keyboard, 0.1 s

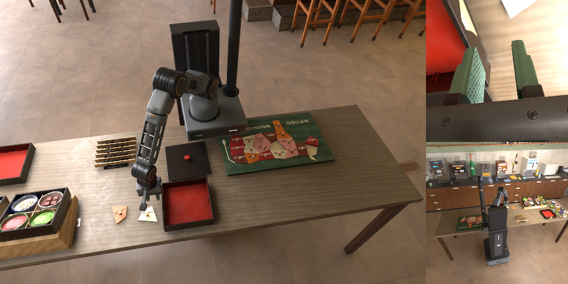R -258 1065 587, 1 100 1, -99 1 -11, 32. Base. Camera 1148, 0 77 64, 100 0 0

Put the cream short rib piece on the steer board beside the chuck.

> a10 f12 s4
